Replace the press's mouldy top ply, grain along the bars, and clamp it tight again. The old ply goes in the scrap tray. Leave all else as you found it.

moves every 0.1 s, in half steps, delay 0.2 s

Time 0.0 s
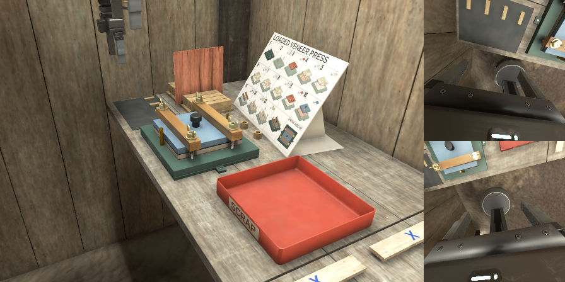C528 R459532422500600500545500410110e425459357 L425580534500600500545500411110e364499531

hold
B505500500
B516500501
B532500503
B546500504
B556500505
B560500505
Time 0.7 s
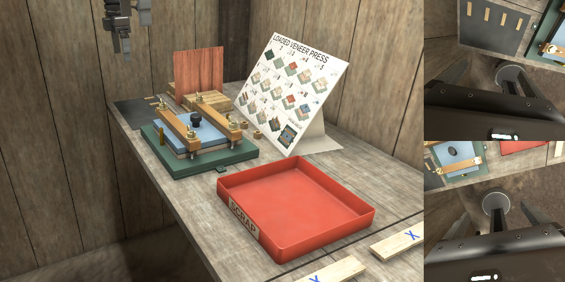C528 R465532425501600500545500411110e430459360 L431579538500600500545500411110e369499534

B558500505
B550500504
B539500504
B524500503
hold
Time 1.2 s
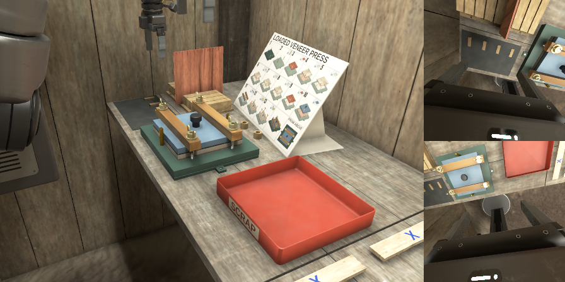C528 R492533441500600500546500411110e456459374 L455580552500600500546500411110e392499547

hold
hold
hold
hold
hold
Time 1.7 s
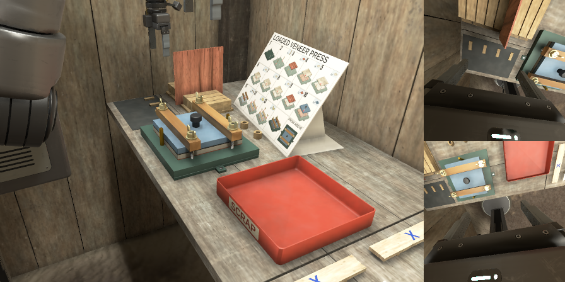C528 R494532442500600500547500412110e462459378 L457579554500600500547500412110e397499550

hold
hold
R501520503500506500490 L509492480500500500484
R511548511500512500471 L524488458500500500460
R524586521500522500500 L545482430500500500460
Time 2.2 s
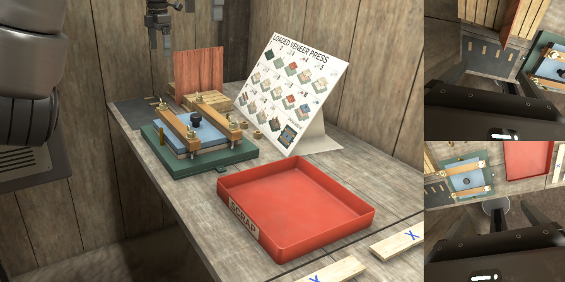C528 R494532443500600500546500411110e462459378 L458579554500600500547500412110e397499550

R530608526500528500463 L558478414500500500460
R531620529500530500500 L564478401500502500460e562478457
R529622528500532500473 L563488398500504500460e566480452
R529620530500532500500 L559514403500508500460
R529618530503532499476 L555542412500512500460
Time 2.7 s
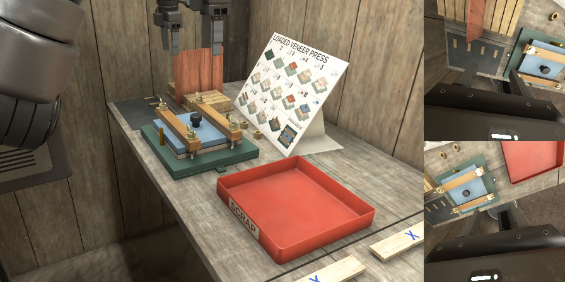C528 R500555448500600499528500404055e474466385 L469575536500600500546500411061e406495544

R530620532503532499500 L551568422498516499470
R531620530501530498479e567582546 L548582429498518499481
R529618530500530500500e567592546 L543586434498520499500
R526610526500528500490e564596538 L542578437500518500495
R520582519500522500500e545574528 L531560452500514500500
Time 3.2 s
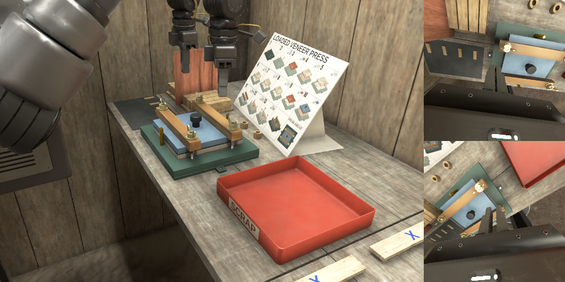C528 R507584455500600500502500400006e489482397 L482588516500600500536500407001e423500536

R512554512501514498500 L519540467500508500500
R506524507 L507518483
L502504494499502497500
R499500502
R500500500 L500500500
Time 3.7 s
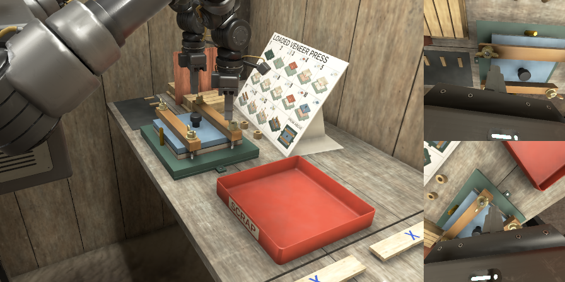C528 R511599459500600500488500401000e499498403 L488599507499600500528500404000e435507531

hold
R501508498 L500508500
R500522500 L499522502
R502530501500502500500 L499530502
R502526501 L499528502
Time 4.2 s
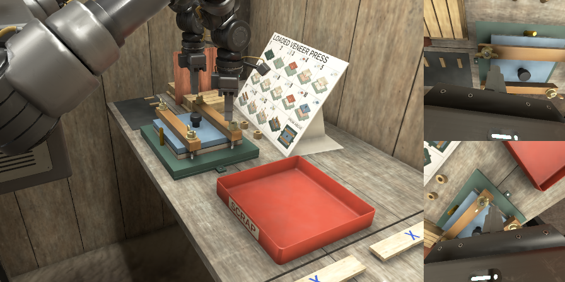C528 R511600459500600500488500401000e499498403 L488600507500600500527500404000e434508531

R513516499500508500500e519526495 L513516499500508500500
R532506496500518500500e524528490 L532506496502522501500e524500473
R549502503500528500500 L549500503503532499500e529494462
R550500519502534501500 L551498517501538498500
R543500538500536500500 L543498536498538499500
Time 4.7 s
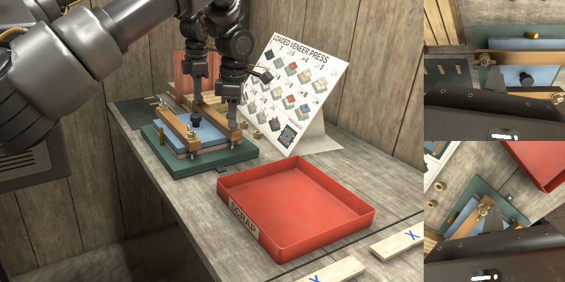C528 R514605459500600500481500402000e503504403 L491605507500600500519500402000e437511530

R523500553500534500500 L525500554500540500500e502512505
R500500556499534497500e483534545 L499502558500538500500e488510523
R475500553501534498500e486530538 L475502553501538498500e472506536
R456500538501534498500e490520524 L458500538501538498500e462502544
R445498516500534500500 L445498516501538498500e457498545
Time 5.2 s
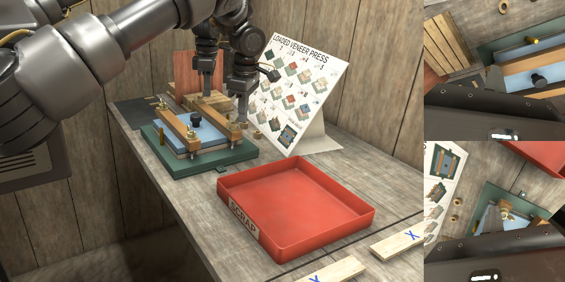C528 R521605468500600500453500412000e501511411 L497605517500600500487500401000e440512527

R441498495500534500500 L443496495502538501500e464492533
R448498474500534500500 L448498474502538501500e475486518
R466498457500534500500 L465498455500538500500
R488500443500534500500 L485498444499538502500
R509500443502534501500 L509498443499540502500
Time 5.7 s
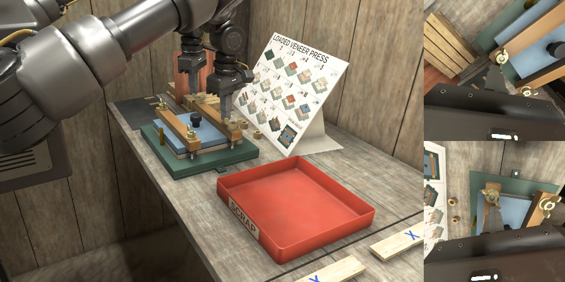C528 R509604469501600500430500428000e502513411 L486605518501600500456501410000e432511536

R530500450500534500500 L532498451500540500500
R548500468499534502500 L548500468500538500500
R557500489499534502500 L557500489500538500500
R555500515500534500500 L555500513500538500500
R546500535498536499500 L546500535500538500500
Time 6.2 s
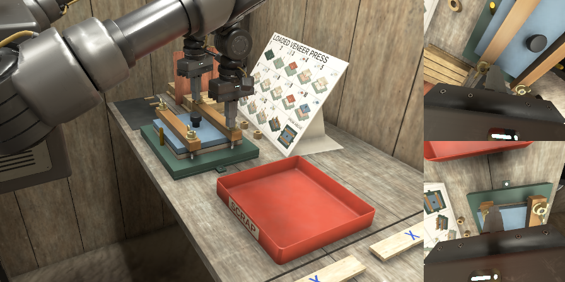C528 R514604459500600500413500451000e509513401 L490604507500600500430500429000e436509530

R526500550499534497500 L527500549500538500500
R504500558500534500500 L505500559500538500500e490512519
R480498552501534498500e470508546 L480500552501538498500e475514539
R462498543501534498500e475504533 L460500544501538498500e463508547
R449498524501534498500e490500513 L449498524500540500500
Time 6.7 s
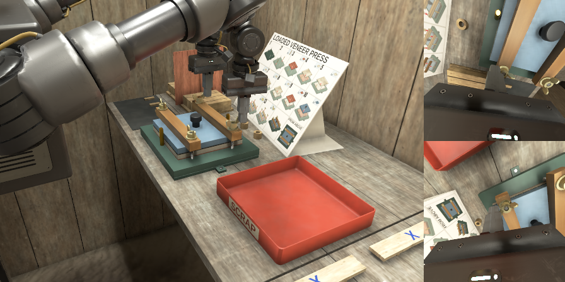C528 R521604468500600500402499478000e506517409 L497604516500600500411500455000e440511526

R441500501500534500500e505500493 L442498504500540500500
R448498478502534501500 L449498476500538500500
R461498459502534501500 L460498457502538501500
R481498448502534501500e529488452 L480498446502538501500
R503500442499534502500e526482450 L503498442500540500500
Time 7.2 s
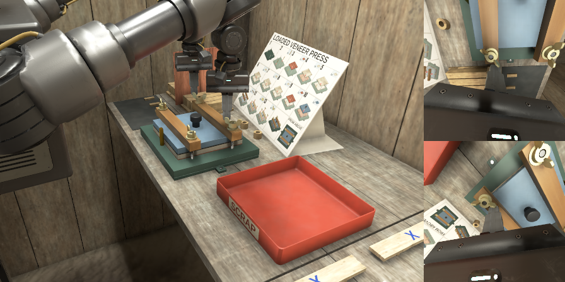C528 R510604470501600500400501506000e504517411 L486604518501600500401500485000e432510535

R526500448499534502500 L526500450499538502500
R544498462500534500500 L544498462499538502500
R555500484500534500500 L555500484500538500500
R559500505498534499500 L558500507498538499500
R547500529498534499500 L548500529500538500500e520514484
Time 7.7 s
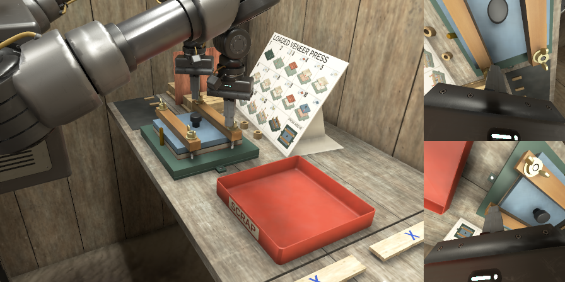C528 R513604459500600501406500534000e510516401 L490604507500600501401499517000e436508529

R530500547500534500500 L530500547500538500500e508520501
R509500556500534500500e468510556 L509500556501538498500e491518520
R487498555500534500500 L488500558501538498500e477510534
R468498545501534498500 L467500547500538500500
R451498529501534498500e482496521 L450498526500538500500
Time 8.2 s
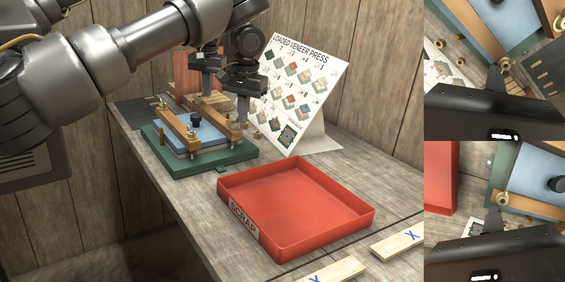C528 R521604467499600500420500559000e507519408 L498604515500600500412500548000e440511526

R445498507500534500500e496488500 L443498506500538500500e459494539
R443498485500534500500e507484483 L443498485500540500500e465498535
R457498464500534500500e520482463 L457498464500540500500
R474500450500534500500e527486453 L474498448502538501500
R498498443502534501500e530490450 L498498443502538501500
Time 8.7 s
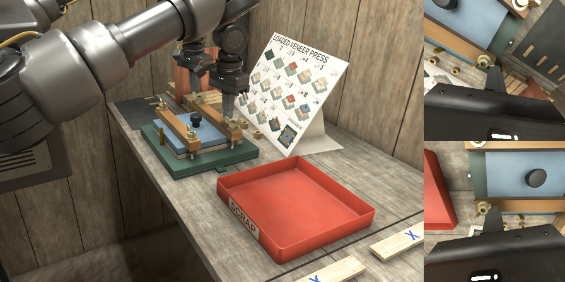C528 R510604470501600500440500580000e504517412 L486604519500600500432500573000e432511536

R521498446501534503500 L522498444500538500500
R540500458499534502500 L539500460499538502500
R553500477497536501500 L553500477499538502500
R556500502498536499500 L556498502500538500500
R551500524500534500500e485502526 L553498525498538499500
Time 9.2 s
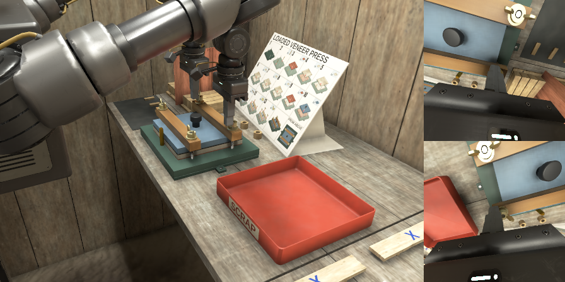C528 R512604459500600500464500593000e510516401 L489604507500600501458499591000e435509531

R537500542500534500500e472500545 L536500544499540497500
R518500554501534498500 L518500555501538498500e498510510
R492498555501534498500 L492500555501538498500e484510528
R470500550501534498500 L472500551500538500500e471512542
R455500535500534500500 L455500535500538500500e462504544
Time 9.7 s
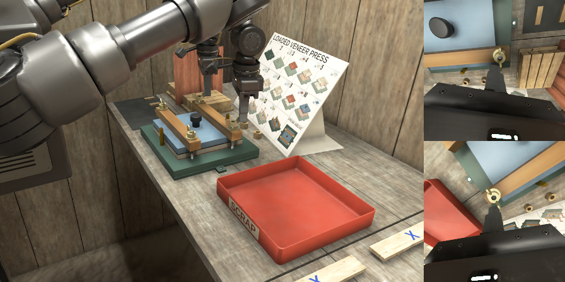C528 R521604466500600500493500600000e507517407 L498603514500600500489500599000e440510526

R446500514500534500500e492494508 L444500513500538500500
R452498499500526500500e498486495 L451500499502530501500
R469496496 L470498494502518501500
R488498497500504500500 L489498495
R501500498
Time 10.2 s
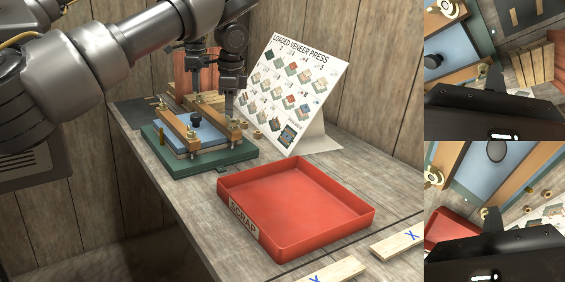C528 R511603472500600500518500598000e503518412 L488604520500600500518500598000e432510535

hold
hold
hold
hold
R499500497
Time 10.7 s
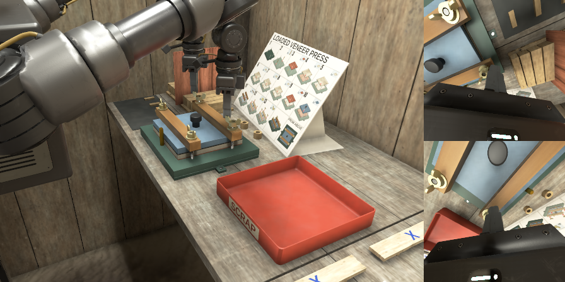C528 R511603472500600500519500598000e503517412 L487604520500600500520500598000e432510535

hold
hold
hold
R498482499 L500480500
R501468494500500500536 L503466497500498500536
R515468476500498500500 L515468476500496500500
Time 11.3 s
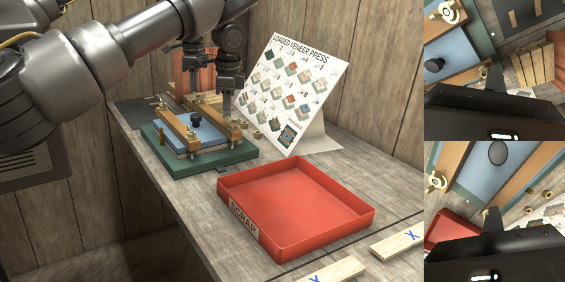C528 R511603471500600500519500598000e503517412 L487604520500600500519500598000e432510535

R525486456500496500500 L525486456500492500500
R525506461 L524504460
R515518480 L515518480
R503534499 L503534497
R496542505500500500464 L497544503498500499464
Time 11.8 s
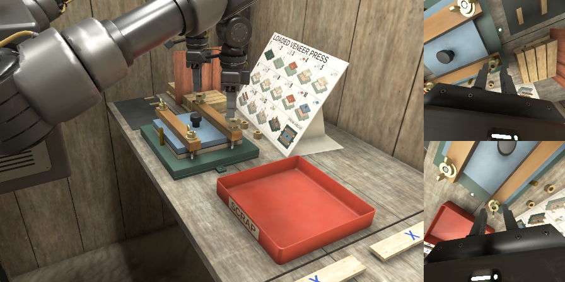C528 R514599465500600500517500598036e506514406 L491599514500600500516500599033e435508531

R497534503 L497534503
R501516498500500500500 L500516500500500500500
hold
hold
hold
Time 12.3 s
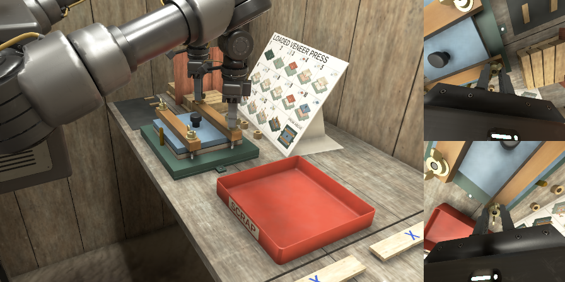C528 R514606466500600500517500599020e508519406 L491606514500600500516500599020e436512532

R499498497500494500500 L501500498500494500500
R499498497500458500500 L503500499500458500500
R499498497500416500500 L503500499501416498500
R501498498498388499500e482468506 L503498499501390498500
R501498498498382499500 L503498499501382498500
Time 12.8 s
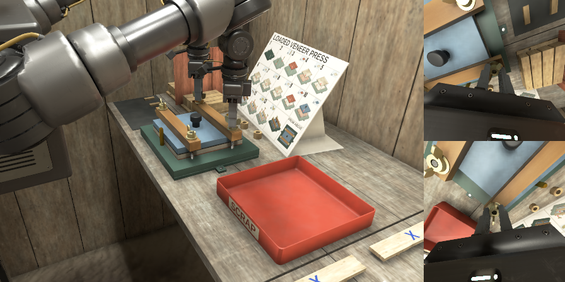C528 R514606466500600500509500600020e508518406 L491606514500600500507500600019e436513532

R501498498500380500500 L502498501500382500500
R501496498500380500500 L502498501500380500500e501506503
R501496498500382500500 L502498501500382500500e498496499
R499496497501382498500 L502498501501380498500e498496499
R499496497501384498500e490486502 L501498503501382498500e498496499
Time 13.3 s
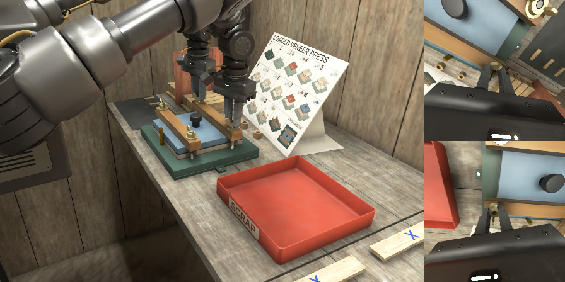C528 R514606465500600500424500565020e504512408 L491606513500600500424500565019e437518535

R499496497500384500500e498494499 L499498502500382500500
R498496499498382499500e502502501 L499498502500382500500e499498502
R498496499498382499500e499500502 L499498502501382498500e499500502
R498496499498382499500e499500502 L499498502501382498500e497500501
R498496499500382500500e497498501 L497496501500382500500e498496499
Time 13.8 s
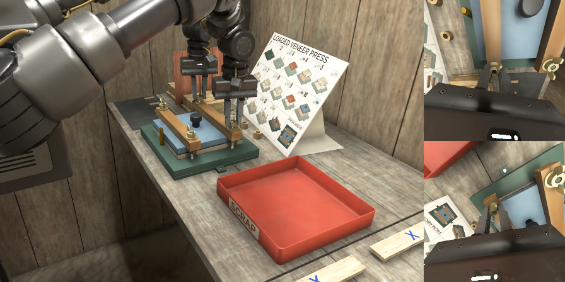C528 R515606465500600501403500474020e502509408 L491606513500600500404500474019e437517534

R496496498500382500500e496492500 L497496501500382500500
R496494498500388500500 L496494500500390500500e499492497
R496486498498426499500 L496488500500426500500
R496480498 L496482500500466500500
R496480498500494500500 L496482498
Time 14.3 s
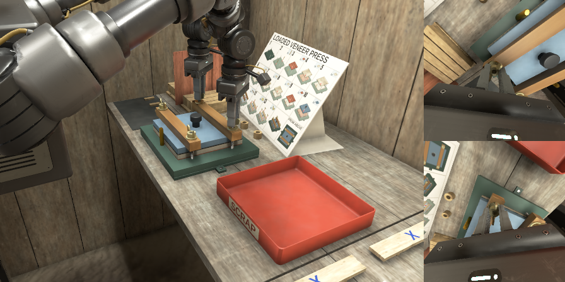C528 R515606466500600501467501406020e501507408 L492606514500600500466500406019e436517534

L498490499
hold
hold
hold
hold
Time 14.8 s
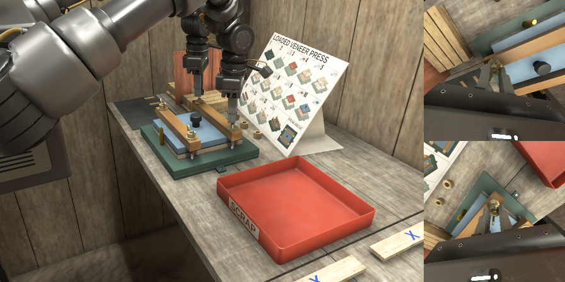C528 R514603465500600500481500402020e500505408 L491603514500600500481500402019e436515534

hold
hold
hold
R494500489500524500500 L486498503500504500500
R487498475500552500500 L472498505500508500500e478488517
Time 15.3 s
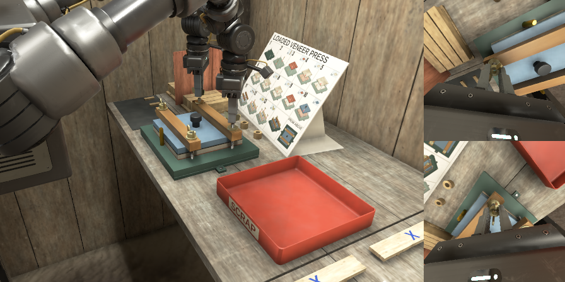C528 R514603465500600500481500402020e500505408 L491603514500600500481500402019e436515534

R476498455500588500500 L452496510500512500500
R470498442500612500500 L438496513500516500500
R467498436500628500500 L430498516500518500500
R467496436500630500500 L429498518499520502500
R466496438499632502500 L429498518499518502500
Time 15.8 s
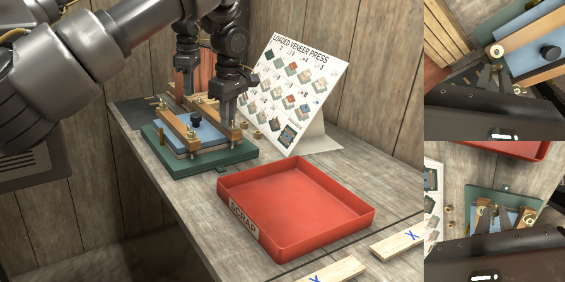C528 R510603457500600500428500430020e505505401 L482603516501600500472500404019e430513539

R467498436499632502500 L430498516499518502500
R468502437499632502500e526512450 L430500516500518500500
R470506442500632500500e521512457 L430502516500520500500
R473514451500632500500e519518467 L434514517500522500500
R476522459500632500500e519528476 L439528515500522500500
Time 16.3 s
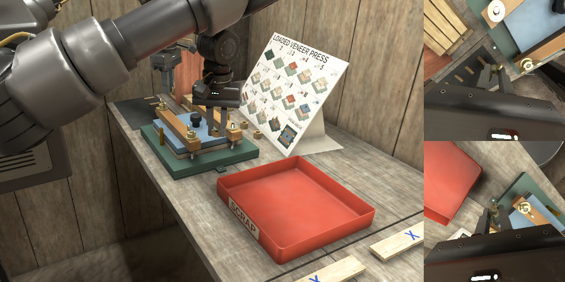C528 R502603441500600500405500531020e514509387 L465603520500600500458500409019e416512548

R482532466499632502500e518534484 L451544512499522502500
R488540473499632502500e517540490 L466556509499522502500
R491548481499632502500e517544496 L478566506502520501500e502534512
R491554485500632500500 L485568504502520501500
R494556489500628500500 L488568502500518500500
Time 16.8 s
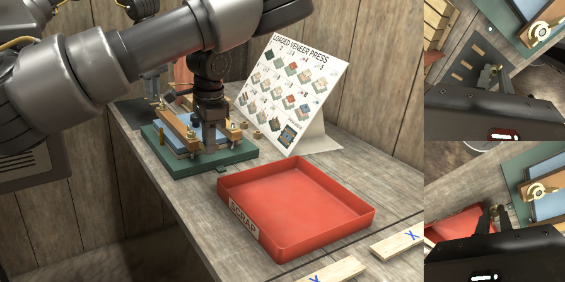C528 R497610433500600500484500599020e518515381 L453612523500600500442500419019e407517555

R496560490500618500500 L488568502500518500500
R497572492500582500500 L492560503501512498500
R497582497500546500500e506562516 L495550502500508500500
R498566499 L498532499
R500538500500504500516 L498518499500502500516
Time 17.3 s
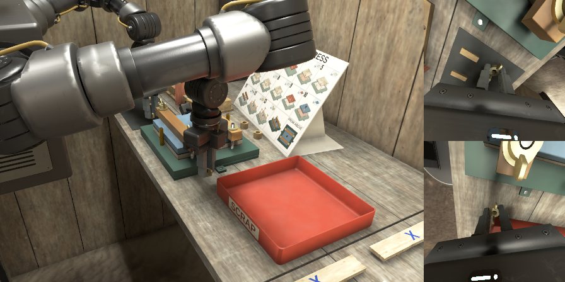C528 R496625430500600500567500575020e522529381 L450628524500600501431500427019e409527557

R500514500 L500506500
hold
R500502500
L500500500
hold
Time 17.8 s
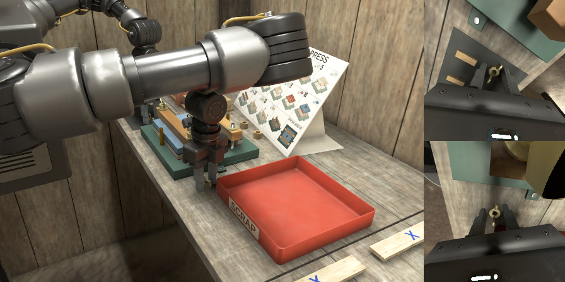C528 R496632430500600500569500572036e522536383 L450631524500600500430500428035e410531557

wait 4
R502500501
hold
hold
hold
R498478499 L500474500
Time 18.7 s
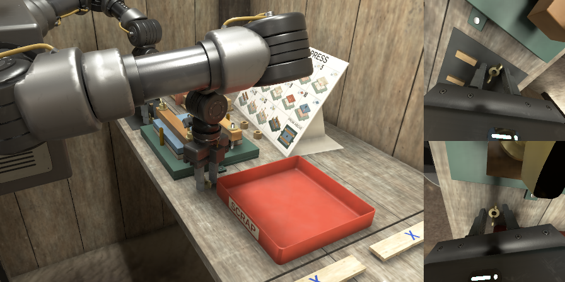C528 R496632431500600500569500572036e522536383 L450631524500600500430500428035e410531557

R498454499 L500446500e488460497
R500422500 L501406498e476432494
R498404499 L500384496500500500496e472420490
R498392499e478398484 L503372488e472416484
R494392504500500500488e471394487 L507380473500500500483e486420477
R482400521e465408505 L519412436e523436462
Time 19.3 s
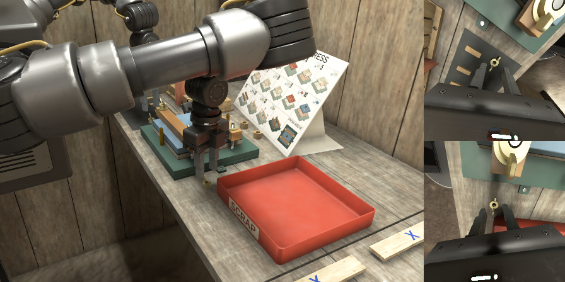C528 R496620431500600500569500572036e521526381 L450616524500600500430500428035e406520556

R466418540500500500473 L528452403499500502489e563454449
R452454558 L537488383
R445484568500500500490 L540504386499500502495
R452504558 L529510410
R465506542 L519508441
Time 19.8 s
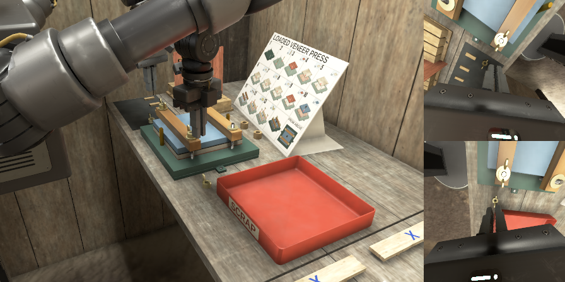C528 R490598437501600500569499572007e514507384 L455598507500600500431500428005e414506546

R483504519 L508502471
hold
R500500500
hold
hold
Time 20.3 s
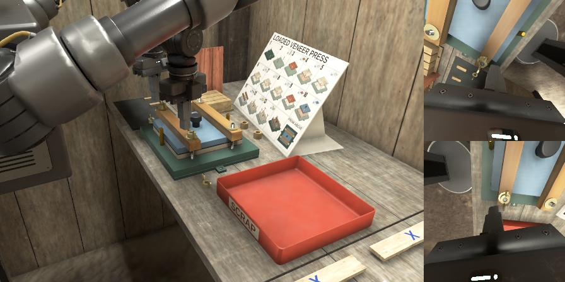C528 R483599446501600500569499572000e510508395 L460599494500600500431500428000e425506539

hold
R500516500 L498516499
R500530500 L501532498
R500532500 L501534498
R504522500 L506522501500502500500
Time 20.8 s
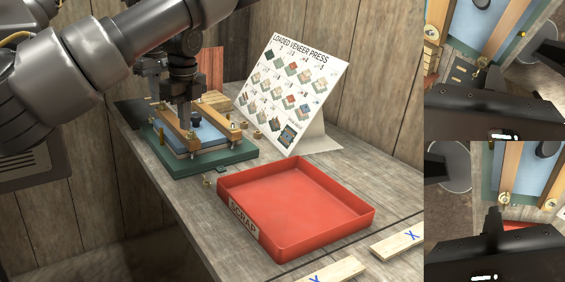C528 R483600446501600500569499572000e510508395 L459600494500600500431500428000e425506539

R522512499500498500500 L522510499501510498500
R540504498500496500500 L542502498501520498500e520498483
R551500509500494500500 L550500510500526500500e515498485
R550500526500494500500 L547500529500528500500e504500495
R535500545500494500500 L533500545500528500500
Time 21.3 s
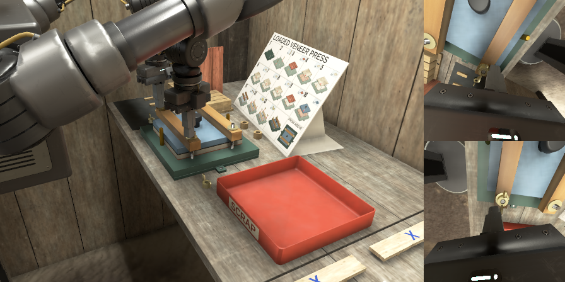C528 R486605446500600500568500573000e512512395 L463605494500600500426500432000e429510538

R514500558 L515500556501528498500
R489500556501494498500e473496547 L489500556501528498500
R467498547501494498500 L467498547501526498500
R450498526501494498500 L449498528500526500500
R443498511500494500500 L443498506500528500500
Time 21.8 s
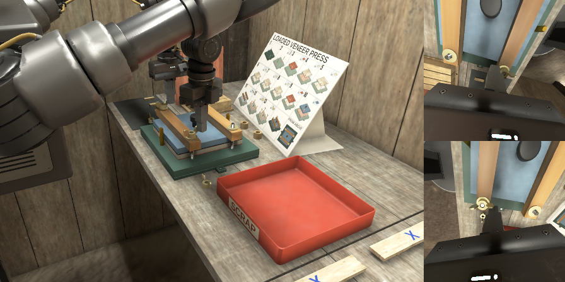C528 R493605455500600500565500576000e509513400 L469605503500600500413500451000e426510540

R446498484500494500500 L447500482500528500500
R457498464502494501500 L457500464500528500500
R474498448502494501500 L474498448500528500500
R495498441499494502500 L496498442500528500500e534486467
R521498446499494502500 L521498446501528503500
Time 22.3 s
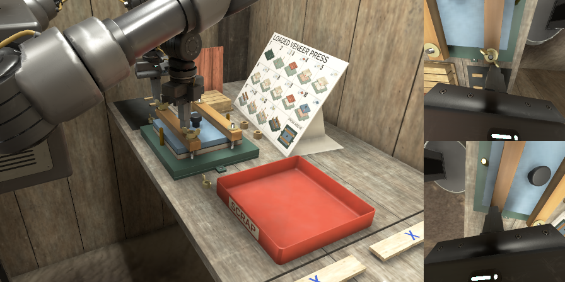C528 R482605456501600500561500579000e506512405 L458605504501600500404501472000e420510545

R540500458500494500500 L540498458499526502500
R552500479500496500500 L554498480500526500500
R557500498498496499500e509496480 L558500503498526499500
R551500524498494499500e497496501 L550500526500528500500
R538500542500494500500 L536500544500528500500
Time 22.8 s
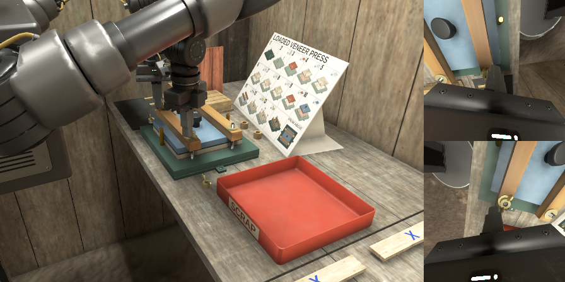C528 R486604445500600501557499582000e512512395 L462604493500600500400500494000e428508537

R516500555500494500500 L514500554501528498500
R495498557501494498500 L494500556501526498500
R470500550501494498500 L471500548501526498500
R455498535501494498500 L455500535500526500500
R444498513500494500500 L444498513500528500500
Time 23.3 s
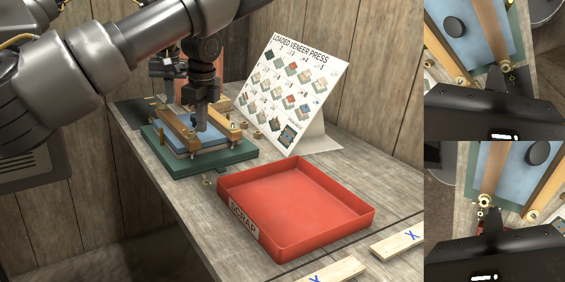C528 R493604454500600500553500585000e509512400 L469604502500600500402500518000e427509539

R443498491500494500500 L443498491500528500500e473488512
R452500469500494500500 L453500467500528500500
R470500453500494500500 L468500452500528500500
R494500443501494503500 L492498442501528503500
R514498443499494502500 L514498443501526503500
